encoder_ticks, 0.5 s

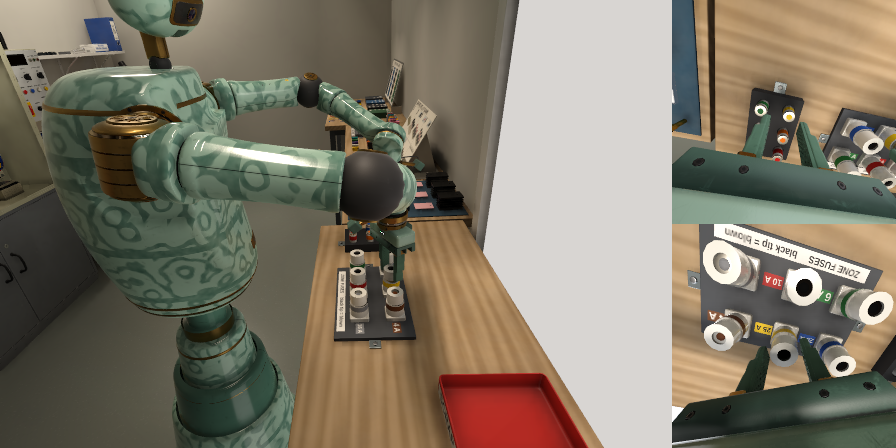R joints 88 23 -109 92 106 -82 79, 455 -93 76, 0 0 -100, -28 96 0, 43. L joints 97 22 -117 79 -104 77 -159, 523 138 108, 0 0 -100, -21 -98 0, 38. Torso joints 403. Base. Camera 234 -763 563, 13 88 -46, 98 -18 -6
3046,2309,811,3098,3253,1116,2949,43,3147,2303,722,2947,865,2922,235,38,403,0,0,2048

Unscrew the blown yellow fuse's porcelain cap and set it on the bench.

3064,2305,785,3101,3258,1141,3269,3,3147,2303,722,2948,865,2922,235,38,403,0,0,2048
